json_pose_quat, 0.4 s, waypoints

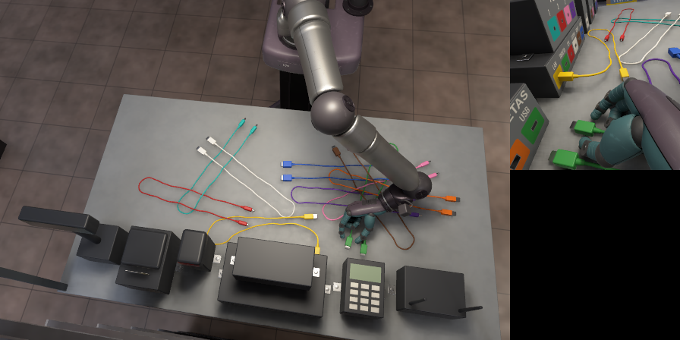R 578 222 814, 69 -16 -71, -17 -98 6, 16, tips 17 25 124, 15 69 125, 7 43 74, -10 40 66, -22 39 60. Base. Camera 884 68 1950, -38 -13 -91, -17 98 -7
{"arm": {"position": [0.578, 0.222, 0.814], "rotation": [0.058, 0.921, -0.066, 0.378], "gripper": 0.016, "thumb": [0.017, 0.025, 0.124], "index": [0.015, 0.069, 0.125], "middle": [0.007, 0.043, 0.074], "ring": [-0.010, 0.040, 0.066], "little": [-0.022, 0.039, 0.060]}, "base": [0.000, 0.000, 0.000]}

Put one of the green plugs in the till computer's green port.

{"arm": {"position": [0.577, 0.222, 0.812], "rotation": [0.060, 0.922, -0.066, 0.377], "gripper": 0.010, "thumb": [0.016, 0.028, 0.124], "index": [0.015, 0.063, 0.125], "little": [-0.021, 0.039, 0.059]}}
